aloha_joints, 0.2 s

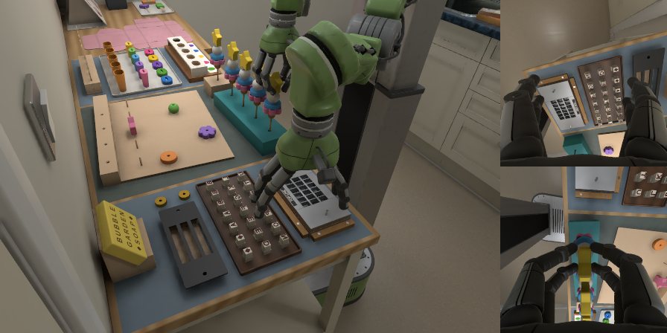R joints -60 -38 69 88 108 159 159, 243 64 177, 4 1 -100, 99 17 4, 17, tips 19 -16 145, 18 17 146, -18 17 146, -18 -16 146. L joints 40 -33 75 67 125 141 -106, 347 424 148, 0 0 -100, 98 -18 0, 126, tips 18 74 147, 18 -74 147, -18 -74 147, -18 74 147. Torso joints 847. Base. Camera 581 799 576, -27 -72 -64, -94 34 2
[0.705, -0.568, 1.311, 1.167, 2.184, 2.464, -1.846, 1.00, 0.018, 0.074, 0.147, 0.018, -0.074, 0.147, -0.018, -0.074, 0.147, -0.018, 0.074, 0.147, -1.039, -0.659, 1.197, 1.530, 1.886, 2.781, 2.775, 0.14, 0.019, -0.016, 0.145, 0.018, 0.017, 0.146, -0.018, 0.017, 0.146, -0.018, -0.016, 0.146, 0.847, 0.000, 0.000, 0.000]

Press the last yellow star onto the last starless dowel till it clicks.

[0.705, -0.572, 1.321, 1.165, 2.178, 2.473, -1.852, 1.00, 0.018, 0.074, 0.147, 0.018, -0.074, 0.147, -0.018, -0.074, 0.147, -0.018, 0.074, 0.147, -1.023, -0.642, 1.160, 1.511, 1.973, 2.712, 2.833, 0.37, 0.019, -0.033, 0.146, 0.018, 0.033, 0.146, -0.018, 0.033, 0.146, -0.018, -0.033, 0.146, 0.845, 0.000, 0.000, 0.000]
